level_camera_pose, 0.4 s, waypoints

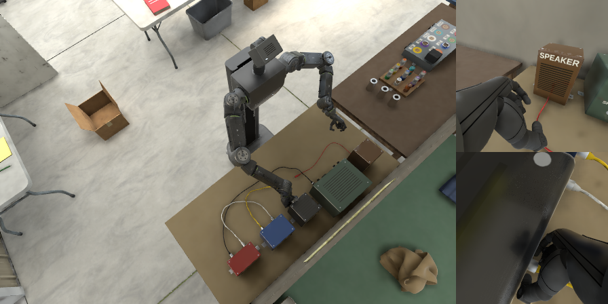R 223 1640 400, 68 72 11, -61 65 -46, 20, tips 13 16 91, 14 62 91, 5 37 61, -8 35 53, -18 33 47. L 521 1563 817, -8 71 -70, -99 0 12, 20, tips 14 -17 90, 14 -62 92, 5 -36 63, -9 -34 55, -18 -33 50. Base. Camera 1674, -9 91 41, 99 10 0
R556910350568572511439565454020t500500500i500500500m500500500r500500500l500500500 L630891454492571430401500512020t500500500i500500500m500500500r500500500l500500500 B500500500

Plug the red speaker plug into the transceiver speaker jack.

R552904355568572511439565454020i500501500m500500501r500500501 Lt499501500i500499499l501500500
